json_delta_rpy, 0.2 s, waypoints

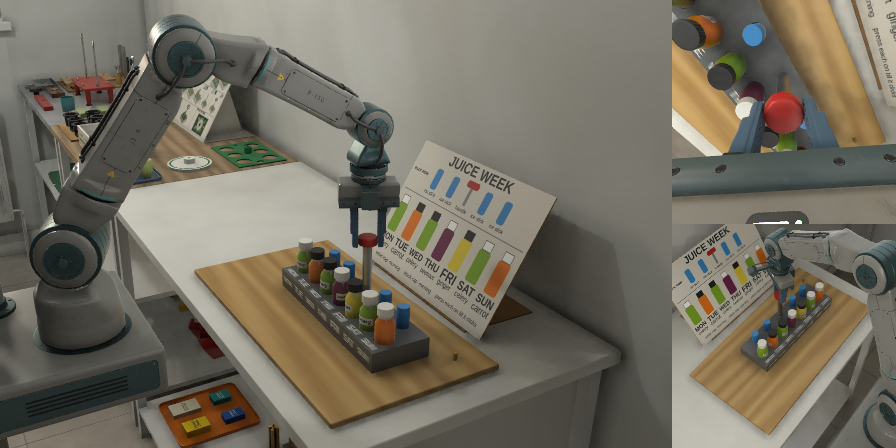R 572 -121 1011, 1 -1 -100, 90 -45 1, 37. Base. Camera -107 -1207 1576, 45 80 -38, 87 -49 1

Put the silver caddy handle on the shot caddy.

{"arm": {"position": {"x": 0.0, "y": 0.0, "z": -8.1}, "grip": 0.24}}
